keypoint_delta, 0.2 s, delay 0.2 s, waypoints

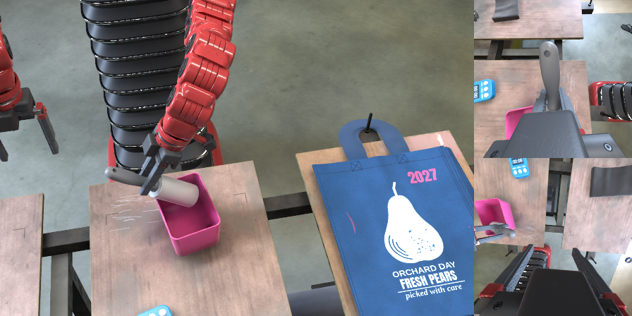R -398 806 666, 0 100 0, -98 0 -18, 80. L -215 970 707, -49 86 -13, -27 -1 96, 23. Camera 1106, -2 78 62, 100 2 0

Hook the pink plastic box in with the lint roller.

R499500500500500500500500500 L463496523512503505495505549
